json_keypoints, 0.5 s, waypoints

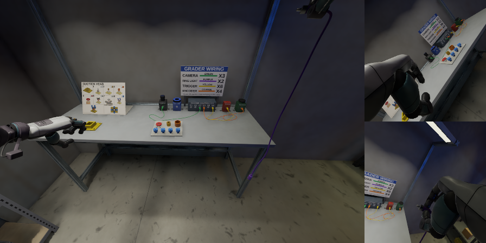R 559 -280 1540, 45 -15 -88, 76 -45 46, 0, tips 24 42 133, 27 69 135, 9 56 79. L 591 519 1105, 41 3 -91, -83 43 -36, 16, tips 24 -32 134, 26 -84 135, 9 -54 93. Base. Camera 178 4 1495, 82 3 -57, 4 -100 0
{"right": {"points": [505.8, -262.3, 1645.5, 551.8, -275.4, 1534.9, 567.0, -284.5, 1544.2], "thumb": [24.3, 42.3, 132.8], "index": [27.2, 69.3, 135.1], "middle": [8.6, 56.1, 78.6]}, "left": {"points": [542.3, 516.0, 1214.6, 575.9, 527.1, 1098.5, 606.1, 511.3, 1111.5], "thumb": [24.5, -32.2, 133.5], "index": [25.7, -83.8, 135.1], "middle": [8.5, -54.3, 92.8]}, "base": [0.0, 0.0, 0.000]}

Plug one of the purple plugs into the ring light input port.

{"right": {"points": [514.3, -262.7, 1642.6, 559.4, -275.9, 1531.7, 574.7, -285.0, 1540.9], "thumb": [26.4, 53.2, 127.6], "index": [28.8, 59.1, 129.8]}, "left": {"points": [548.4, 515.5, 1211.8, 581.0, 526.6, 1095.4, 611.7, 510.6, 1108.4], "index": [25.7, -83.7, 135.1], "middle": [8.5, -54.7, 93.3]}, "base": [107.7, -3.2, 0.000]}
